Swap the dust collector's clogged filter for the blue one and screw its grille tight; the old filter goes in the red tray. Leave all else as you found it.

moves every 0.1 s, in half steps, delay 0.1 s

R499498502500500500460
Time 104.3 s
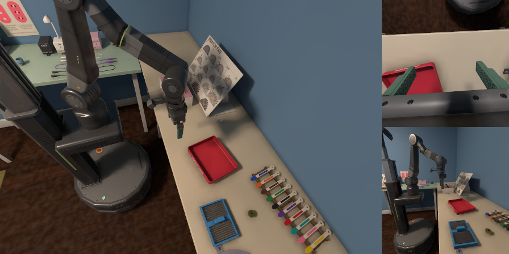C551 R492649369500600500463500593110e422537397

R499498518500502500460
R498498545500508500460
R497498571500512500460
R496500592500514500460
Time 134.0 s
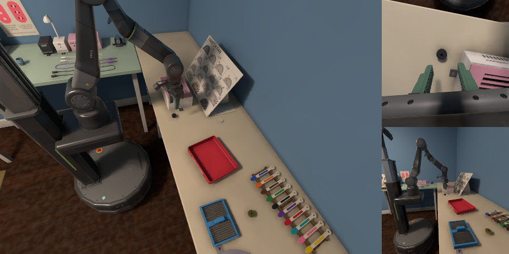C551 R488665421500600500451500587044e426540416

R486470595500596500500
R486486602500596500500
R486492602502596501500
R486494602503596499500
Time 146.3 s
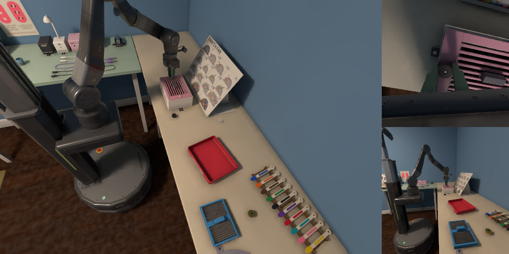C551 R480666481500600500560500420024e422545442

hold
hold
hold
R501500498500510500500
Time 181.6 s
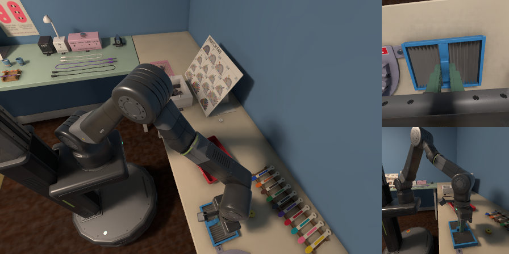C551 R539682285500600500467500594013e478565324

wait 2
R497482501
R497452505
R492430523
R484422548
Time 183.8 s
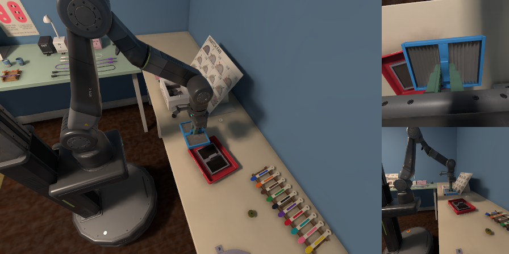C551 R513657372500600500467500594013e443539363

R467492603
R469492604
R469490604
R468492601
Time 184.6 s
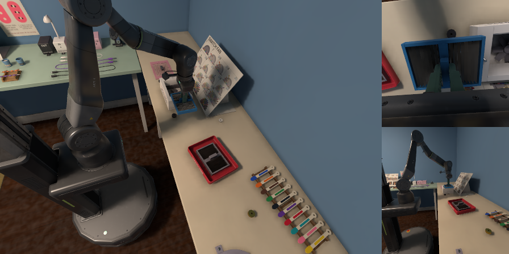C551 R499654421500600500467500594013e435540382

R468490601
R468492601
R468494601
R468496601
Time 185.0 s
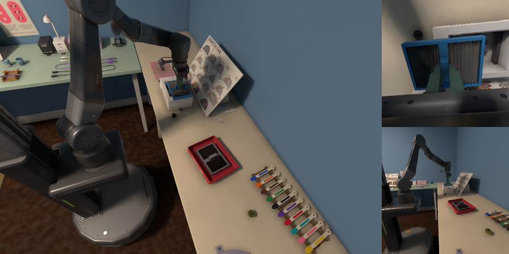C551 R492652444500600500467500594013e434544392

R472506585
R480522560
R489522533
R496510511
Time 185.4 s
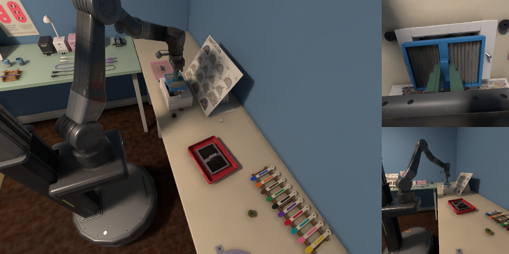C551 R488656459500600500467500594013e434548401

hold
R499496497500498500500
hold
R499498497
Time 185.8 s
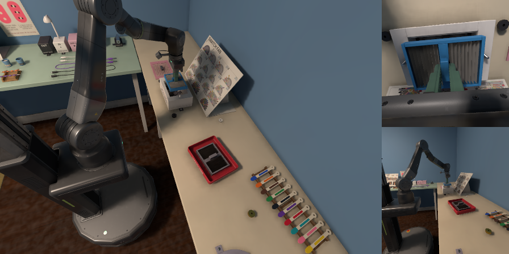C551 R488656460500600500466500594013e434549402

hold
hold
R499498493
R500498491
hold
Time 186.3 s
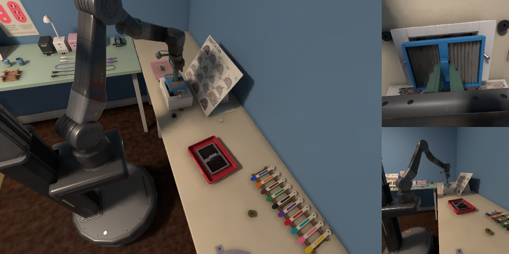C551 R488656459500600500466500594013e434549401

hold
hold
R500516500
R500536500
R500542500
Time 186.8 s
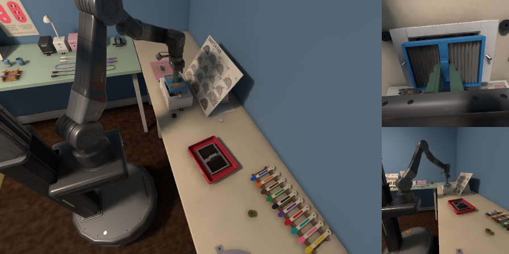C551 R488660459500600500466500594013e435550403

R498538499
R497534496
R499534497
R499534497
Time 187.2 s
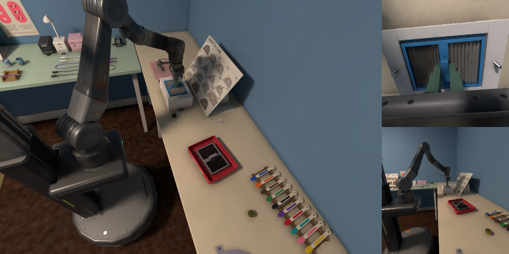C551 R488668459500600500466500594013e437552406

R499530497
R499516497
hold
hold
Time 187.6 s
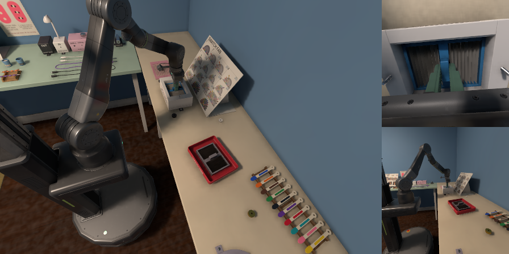C551 R488673459500600500466500594013e439555408

R499500497500502500540
R499500497500502500540
R499500497500500500540
R499500497500500500540
R499500497500500500534
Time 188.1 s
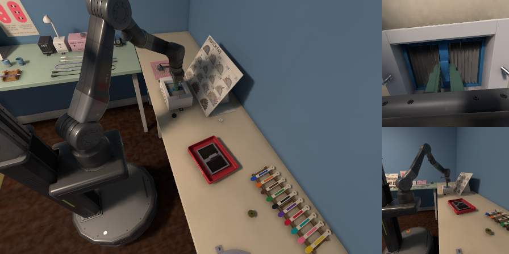C551 R488673459500600500467500594034e439555409

hold
hold
hold
R499492497
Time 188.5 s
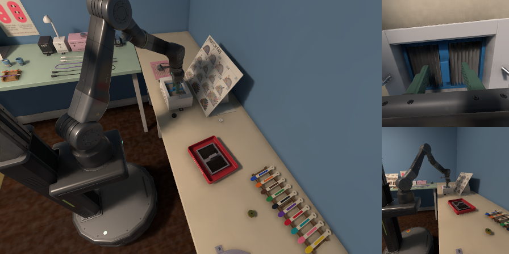C551 R488673459500600500467500594057e439555409

R499472497
R497448501
R487436518
R477442540
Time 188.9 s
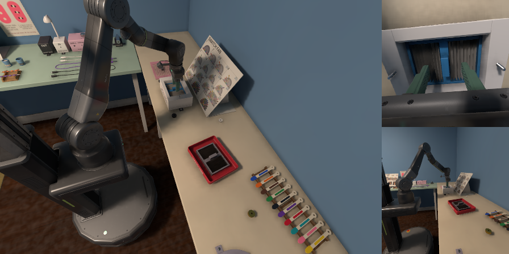C551 R488666460500600500467500594057e436552406

R466464564
R460488579
R456500586
R455502585
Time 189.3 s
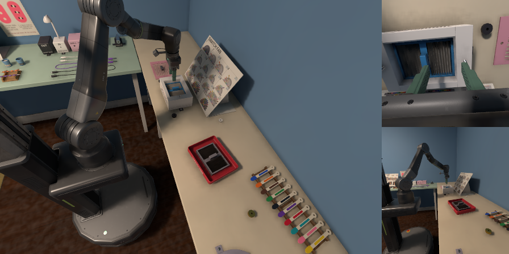C551 R480660475500600499467501594057e432555413

R455502585
R456502586
R456504586
R456504583
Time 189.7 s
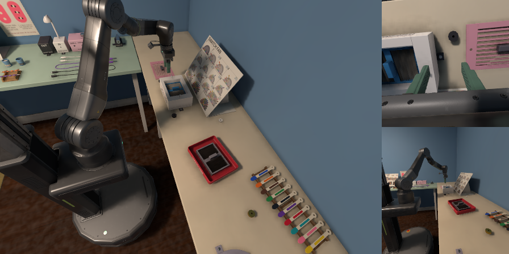C551 R471660495500600499467501594057e428564424

R456502583
R455502585
R457506584
R459508580
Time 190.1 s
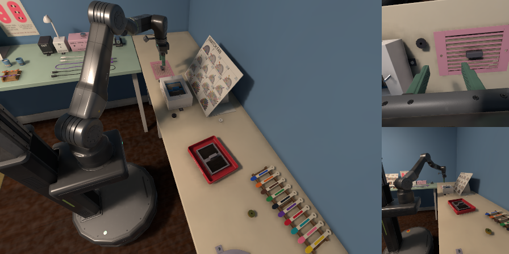C551 R461662514500600499467501594057e424576436

R467514562
R477518540
R487510518503500499500
R495502504
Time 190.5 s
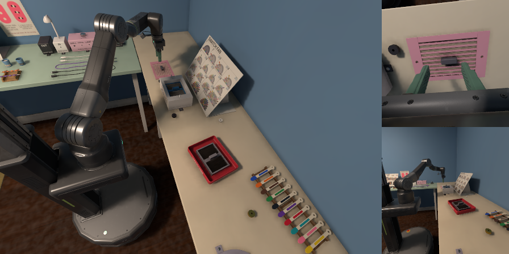C551 R455665527500600499467501594057e422586443

hold
hold
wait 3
R498496499
hold
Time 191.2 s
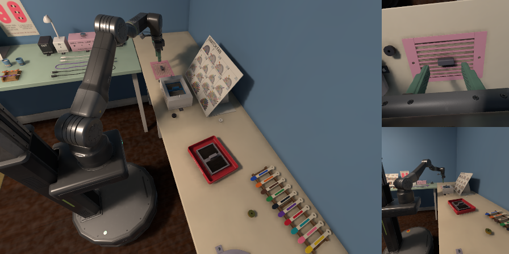C551 R455665527500600500467500594057e422585443

R499498497
hold
hold
R509522500
R518550505
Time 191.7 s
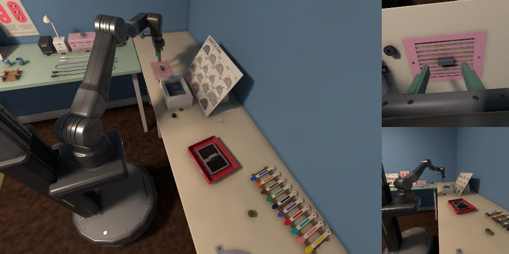C551 R455666528500600500467500594057e422587443

R522572506
R519574504
R511560501
R503540499
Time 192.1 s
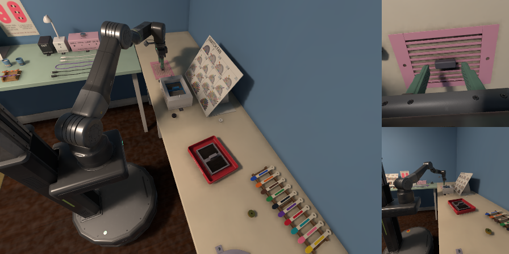C551 R459681529500600500467500594057e425596447

R499518497
hold
hold
R497496498500500500460
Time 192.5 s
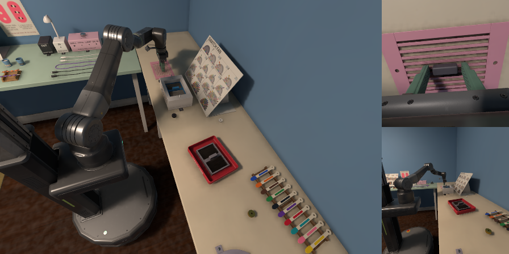C551 R459685529500600500467500594057e425597448

R497498498500500500460
R499498497500500500460
hold
R499496497500500500460
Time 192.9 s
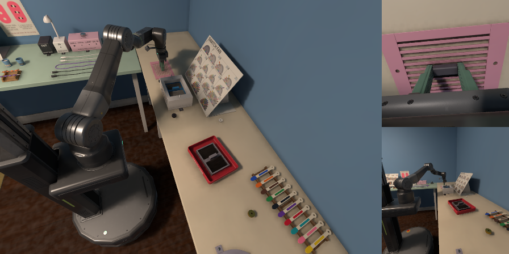C551 R459685529500600500467500594043e425597448

R499496497500500500490
R499492497500500500490
R499470497500500500490
R501442494
R507418479
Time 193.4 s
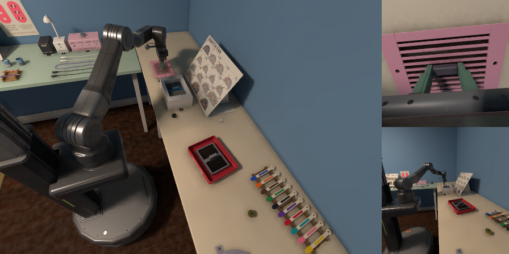C551 R459681529500600500467500594043e425596447

R514410459
R523420439
R531436425
R535452414
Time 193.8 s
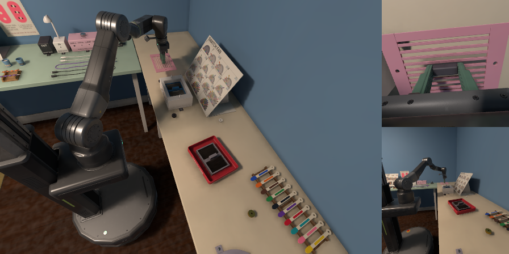C551 R464663517500600500467500594043e426577436

R536466408
R537476406
R537484406
R538488404
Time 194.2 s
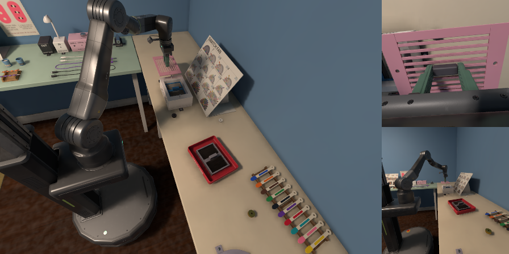C551 R473658496500600500467500594043e429562423

R539488403
R538488404
R538490404
R538492404
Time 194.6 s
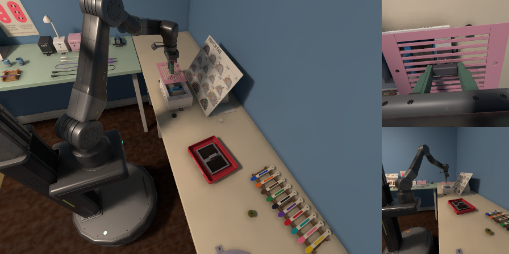C551 R480656478500600500467500594043e431555413

R536498408
R526512430
R517522457
R507516479
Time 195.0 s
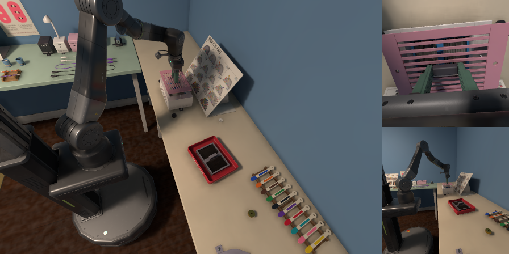C551 R488659460500600500467500594043e435550403

hold
hold
hold
R499512497500498500500
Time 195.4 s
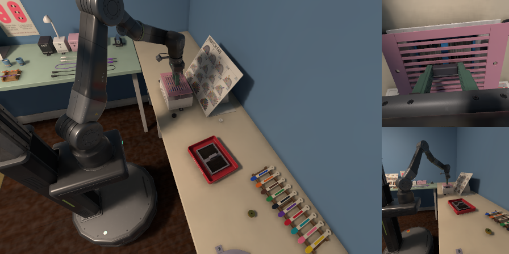C551 R488659459500600500467500594043e435550403

R498526495
R498530495
R499528497
R499516497
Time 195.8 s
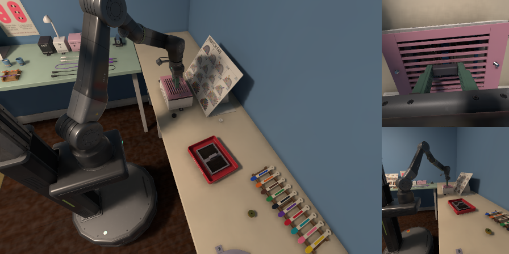C551 R488666459500600500466500594043e437552405

R499502497
hold
hold
R499500497500500500512
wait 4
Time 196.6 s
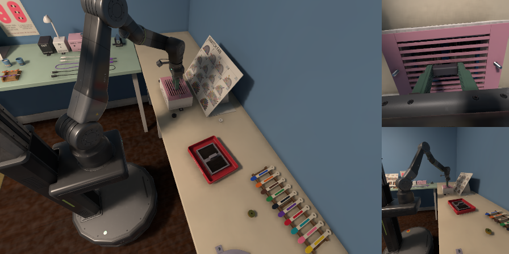C551 R488667459500600500466500594045e437552405

hold
R497484501501494498500
R494460503501482498500
R479454520500456500500
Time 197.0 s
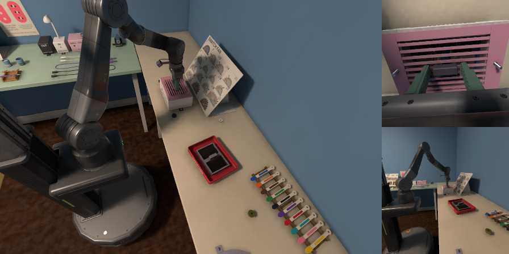C551 R488665459500600500462500593055e435550404

R459466548500424500500
R444482567500404500500
R439492571500396500500
R439500571500396500500
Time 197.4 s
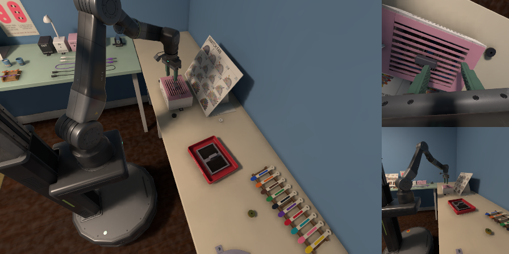C551 R480659469500600500422500563055e431551407

R440506570500396500500
R442518566500396500500
R447534562500398500500
R460544546500408500500
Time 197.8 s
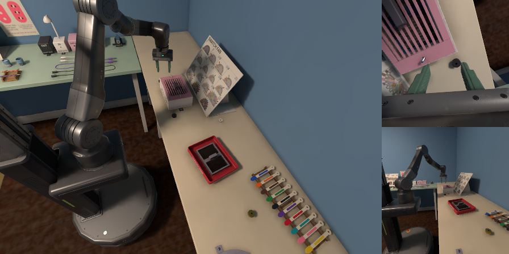C551 R467661485500600500401500488055e426555416

R476548526502428501500
R491536508502454501500
R497514501500480500500
R499500497
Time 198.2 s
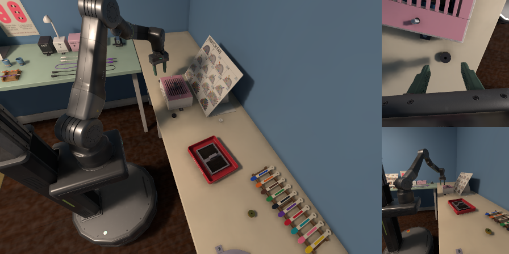C551 R461670492500600500422500437055e424561423

hold
hold
R499518497
R499542497
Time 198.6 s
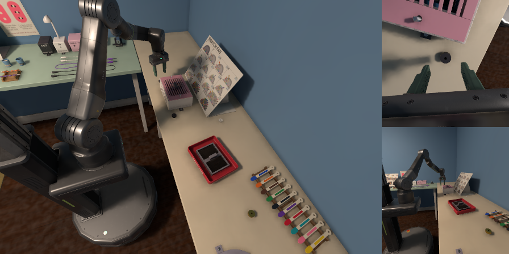C551 R461672492500600500423500436055e425562424

R499556497
R499556497
R499544497
R498528499
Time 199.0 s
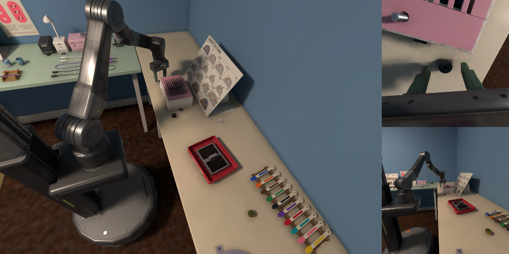C551 R461683492500600499423500436055e426567428

R499514497
hold
hold
hold
R498498499502500501460
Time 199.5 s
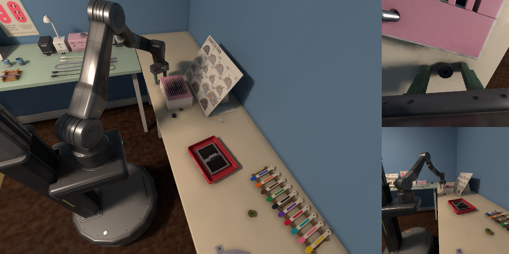C551 R461686492500600500423500436055e426568429

R498498499502500501460
R499498497500500500460
hold
R499498497500500500460
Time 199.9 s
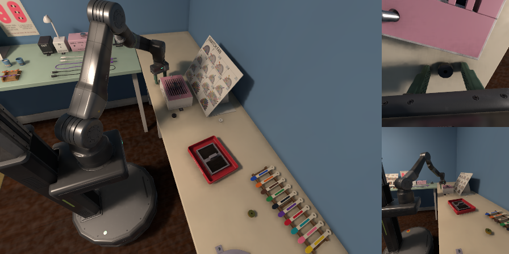C551 R461686492500600500423500436036e426568429

R499498497500500500475
hold
hold
R498486499500488500500
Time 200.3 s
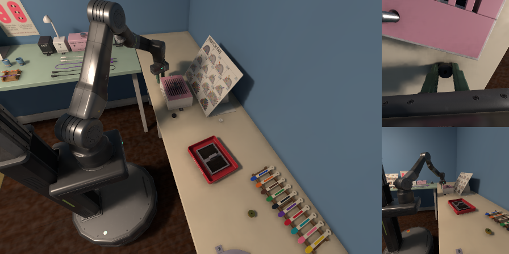C551 R461686492500600500423500436024e426568429

R498466499500470500500
R502446497500446500500
R506432494500422500500
R512426491500408500500
